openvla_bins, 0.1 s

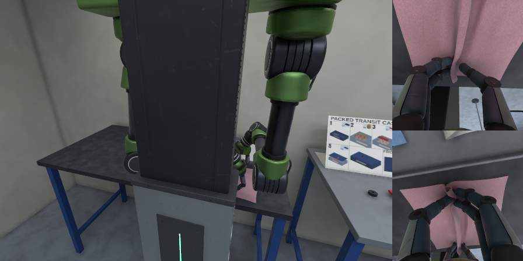R 247 205 1010, 0 94 34, 94 12 -32, 1, tips 0 -17 144, 12 3 145, -12 -3 145. L 171 270 840, -1 93 38, 94 14 -31, 11, tips 0 11 145, 12 -18 146, -12 -17 146. Base. Camera 577, 1 -93 -38

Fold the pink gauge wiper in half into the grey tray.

128 128 128 128 128 128 0 128 128 128 128 128 128 128 128 128 128 128 128 128 128 128 55 128 128 128 128 128 128 128 128 128 128 128 128
